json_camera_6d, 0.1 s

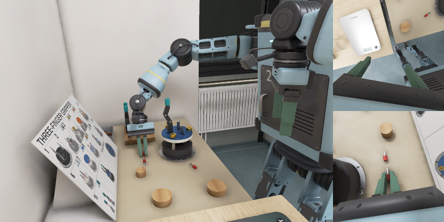R -97 173 903, 13 98 -17, -98 10 -17, 11. L 258 21 487, 4 94 33, 30 -32 90, 94. Base. Camera 473, -4 -94 -33
{"right": {"position": [-0.097, 0.173, 0.903], "rotation": [0.148, -0.190, -0.971, -0.980, 0.101, -0.169], "gripper": 0.011}, "left": {"position": [0.258, 0.021, 0.487], "rotation": [-0.953, -0.068, 0.296, 0.302, -0.323, 0.897], "gripper": 0.094}, "base": [0.000, 0.000, 0.000]}

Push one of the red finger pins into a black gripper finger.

{"right": {"position": [-0.095, 0.172, 0.903], "rotation": [0.146, -0.190, -0.971, -0.980, 0.108, -0.169], "gripper": 0.000}, "left": {"position": [0.258, 0.022, 0.487], "rotation": [-0.953, -0.067, 0.296, 0.301, -0.324, 0.897], "gripper": 0.094}, "base": [0.000, 0.000, 0.000]}
